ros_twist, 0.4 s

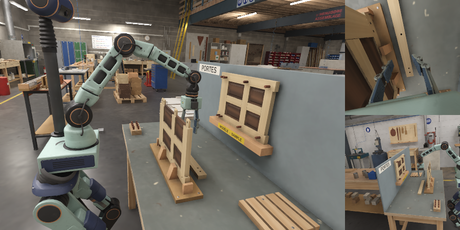R 560 -15 181, -2 -2 -100, 100 3 -2, 62. Base. Camera 163 -910 564, 30 91 -30, 95 -30 4

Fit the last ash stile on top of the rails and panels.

twist: {linear: {x: 0.014, y: 0.070, z: -0.188}, angular: {x: 0.06, y: -0.01, z: -0.06}}
gripper: {position: 0.062}
cmd_vel: {linear: {x: 0.000, y: 0.000}, angular: {z: 0.000}}
